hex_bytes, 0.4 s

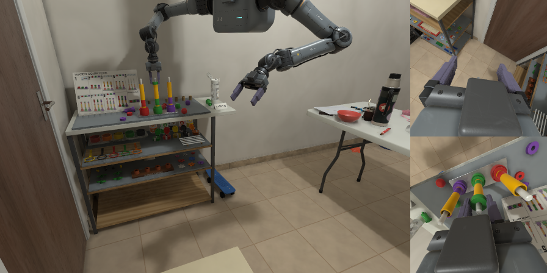R -324 273 1474, 0 100 -1, -98 0 -20, 36. L 157 242 915, -57 62 -54, -69 0 72, 94. Base. Camera 1326, 0 41 91, 100 0 0

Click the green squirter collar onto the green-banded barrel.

7F17FF81A8017EE800FFF800800800800800800000800800800
